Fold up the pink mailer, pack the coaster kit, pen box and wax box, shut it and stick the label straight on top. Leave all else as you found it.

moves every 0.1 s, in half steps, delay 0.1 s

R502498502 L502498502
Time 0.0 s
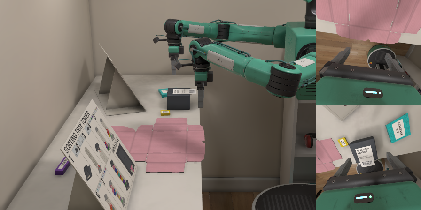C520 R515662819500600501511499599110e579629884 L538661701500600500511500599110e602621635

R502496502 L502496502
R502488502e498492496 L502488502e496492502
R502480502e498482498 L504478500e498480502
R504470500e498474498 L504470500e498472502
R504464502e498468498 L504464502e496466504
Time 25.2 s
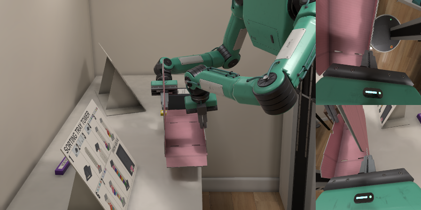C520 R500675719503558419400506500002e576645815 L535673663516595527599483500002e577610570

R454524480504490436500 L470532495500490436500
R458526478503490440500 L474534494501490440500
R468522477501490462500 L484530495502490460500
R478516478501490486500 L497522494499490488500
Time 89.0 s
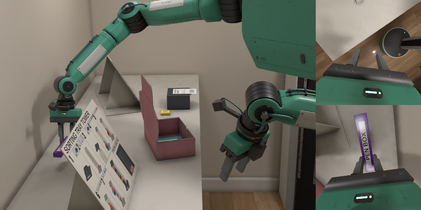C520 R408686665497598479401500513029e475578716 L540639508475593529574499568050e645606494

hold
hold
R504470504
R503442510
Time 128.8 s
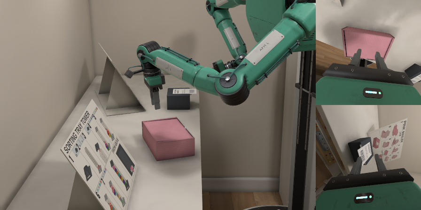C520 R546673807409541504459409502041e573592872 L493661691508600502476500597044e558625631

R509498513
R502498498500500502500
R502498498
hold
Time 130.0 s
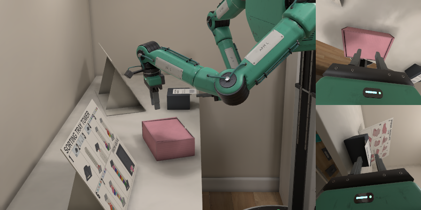C520 R538686811400507505493400501029e574610864 L492661691508600502476500597044e558625631

hold
R502498500500500500500
hold
R502490500
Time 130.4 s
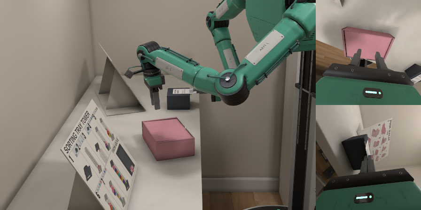C520 R536686811400505505495400501000e573610863 L493661691508600502476500597044e558625631

R502478500
R502468498
R506464499
R508456499
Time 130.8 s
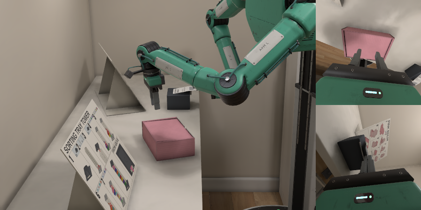C520 R536682811400506505494400501000e573608865 L492661691508600502476500597044e558625631

R512450499
R534452497
R563462496
R595474495e538510505
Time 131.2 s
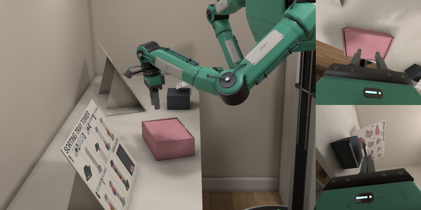C520 R541672811400506505494400501000e573602868 L492661691508600502476500597044e558625631

R615484492e564522506
R609490494e572520507
R585494496e562516504
R547498496e536508501
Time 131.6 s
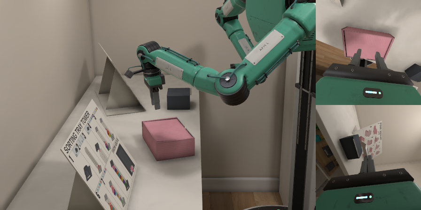C520 R563670810400506505494400501000e585605869 L493661691508600502476500597044e558625631

R516498497
hold
hold
hold
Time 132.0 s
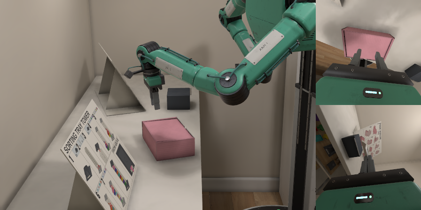C520 R566670810400505505495400501000e589606869 L492661691508600502476500597044e558624631

hold
R497500472500498500500e512510497 L501522494500498500500
R487500441500496500500e529522493 L499544492500496500500
R480500412500494500500e532538483 L499536492
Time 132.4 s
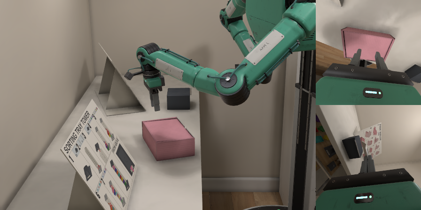C520 R565670806400505504495400501000e590607869 L492664691509600502475500597044e559625631

R475500395500490500500
R470500385500490500500
R464500382500490500500
R462500382500490500500
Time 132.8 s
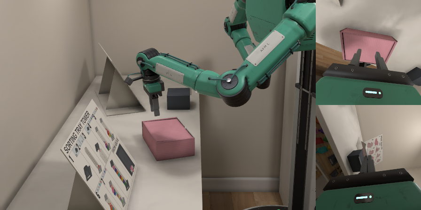C520 R559670784400505498495400500000e595617863 L492667690508600502474500597044e560626631

R462502384500488500500
R460502386500488500500e481564444
R458502388500488500500e475562440
R454502387500488500500e476560436
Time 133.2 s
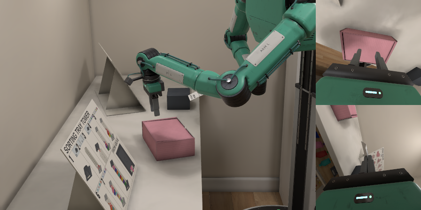C520 R550670760401505491495400500000e594631852 L492667690508600502474500597044e560626631

R452502387500490500500e476556432
R452502389500490500500e473552425 L504498498
R452502391500490500500e469546425
R447504393500490500500e467544421
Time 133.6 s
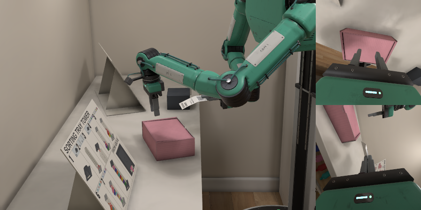C520 R540671737401505484495400500000e589643837 L492667690508600502474500597044e560626631

R443506394500492498500e465540419
R439508396500492498500e461534416
R439508398500492500500e459528416
R439508402502492500500e459522418
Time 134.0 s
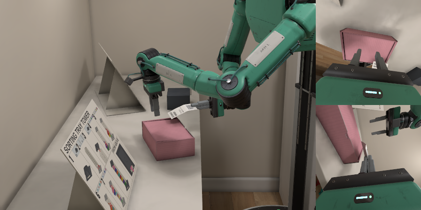C520 R527672715402505479495400499000e582652820 L492667690508600502474500597044e560626631

R438508408e459516420
R447508425500494498500
R461506442
R481502470
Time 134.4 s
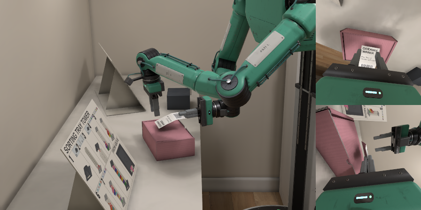C520 R514674697403505475495400498000e574656804 L492667690508600502474500597044e560626631

R495500491
R502500502
hold
R502498500
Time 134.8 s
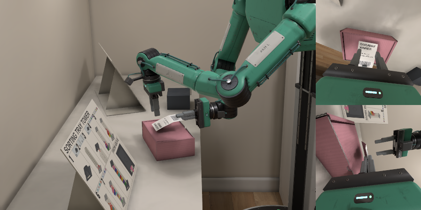C520 R512675695404506474495400499000e572656800 L492667690508600502474500597044e560626631

hold
R502498502 L502500500
R499498514 L502508504
R493500528 L501516510500500502500
R493504528 L501520512
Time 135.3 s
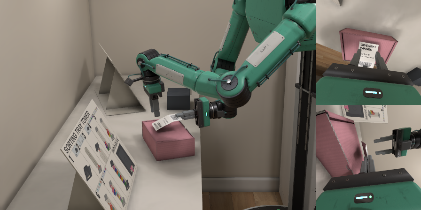C520 R512674696404506474494400498000e572656801 L492669690508600502474500597044e560626631

R497506516 L501520510500500502497
R499512506 L501518508500500502500
R500518502 L501518510500500504500
R502522500 L501520510
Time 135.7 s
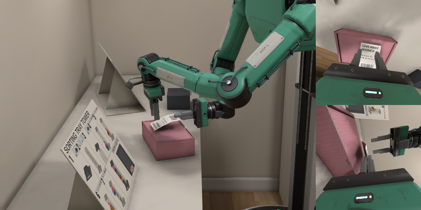C520 R511677700404506474495400499000e572655805 L492673693507600502474500597041e560628633

R504520500 L501522510
R506520501 L501520510500500502500
R508518501 L501522510
R506510501 L503532506
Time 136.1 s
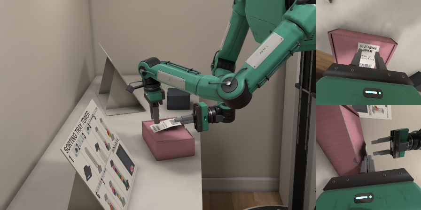C520 R511681700404506474495400499000e573655804 L491678695505600502474500597041e561629635

L506542503
L504540500
R502498500500500500514 L502528500
R502494500 L502514498
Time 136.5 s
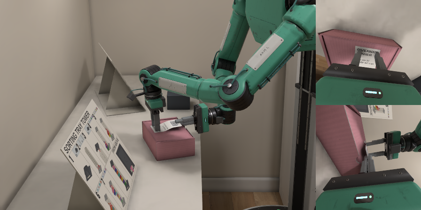C520 R511682700404506474495400498000e573656804 L492685696505600502474500597041e563632637

R504492500
R502496500500500500500 L502514498500500500500
R504496500
R518496504e502500504
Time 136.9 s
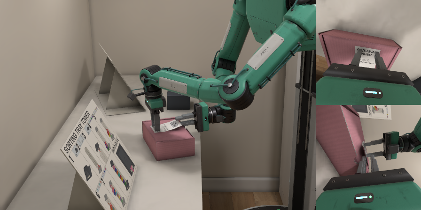C520 R512681700404505474495400499014e573655804 L492685696504600501474500597041e563631637

R531496509e509500509 L504512498
R539498512e515502511 L506498499
R543498512e519502512 L512484501
R553494513e523502512 L539482508
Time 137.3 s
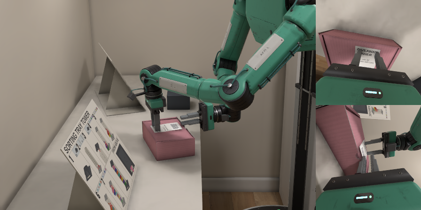C520 R518681702404506474494400499014e575656806 L492685696505600501474500597041e563632637

R563488516500500502508 L563486516
R568484524 L553504513
R565478536500500500513 L524514506
R549476557 L506520501
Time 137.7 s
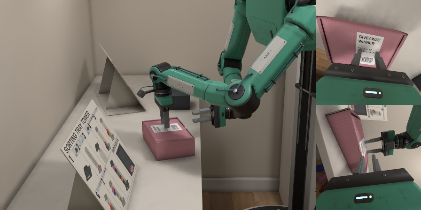C520 R531678706404505474495400499031e581656810 L501684698504600501474500597041e567635634

R532474573500500500507 L502518502
R515476580e497468572 L502512500
R503478573e492468566 L502510500
R498486542e495480538 L506498501
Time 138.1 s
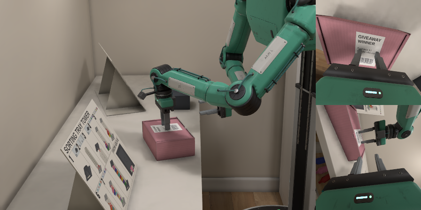C520 R537674721404506474495400498040e584651824 L501686698504600501474500597041e568636635

R499494514e499492512 L516484503
R502498500e498500498 L541482510e511504485
L561488514
L551504511
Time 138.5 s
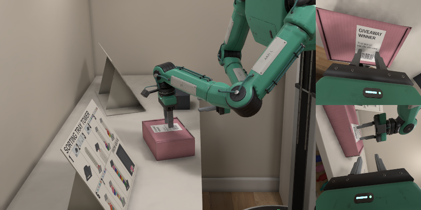C520 R536673725404506474495400498040e584648829 L507684700505600501474500597041e569636633

L526514506
L508520503
L502518500
L500512498
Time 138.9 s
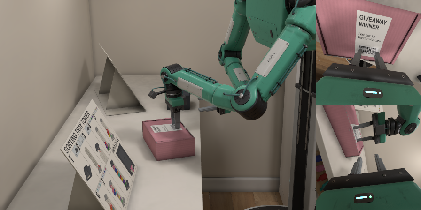C520 R536672725404505474495400498040e584648829 L512686701505600501474500597041e573639632

L500508498
L500486498
L502456496
L505424490
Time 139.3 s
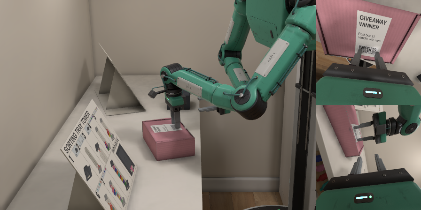C520 R536673724404506474495400498040e584648829 L511684701505600501474500597041e572639632

L514410481e484476472
L526414460e483458440
L533426441e484438410
L536444433e491432401
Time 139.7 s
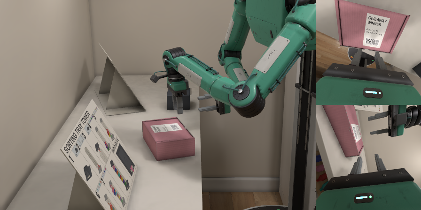C520 R536672725404505474495400499040e584648829 L515667695504600501474500597041e570633625

L536458439e498436411
L526478462e501460448
hold
L502498500
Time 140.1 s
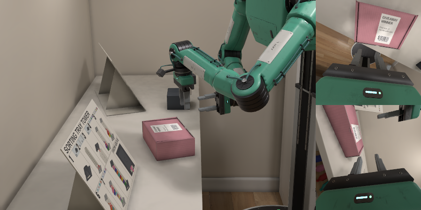C520 R536672724404505474495400498040e584648829 L521660685504600501474500597041e569621608

hold
hold
hold
hold
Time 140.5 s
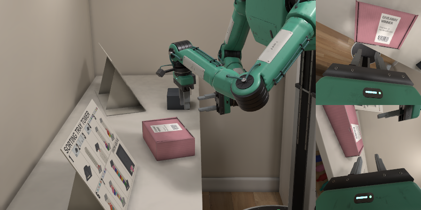C520 R536672724404505474495400498040e584648829 L520660685505600501474500597041e569621608

hold
hold
hold
hold
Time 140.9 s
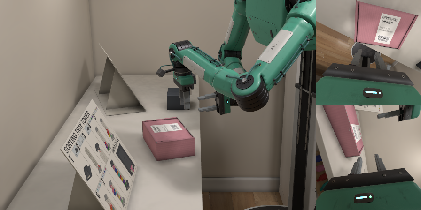C520 R536672724404505474495400498040e584648829 L520660685505600501474500597041e569621608

hold
hold
hold
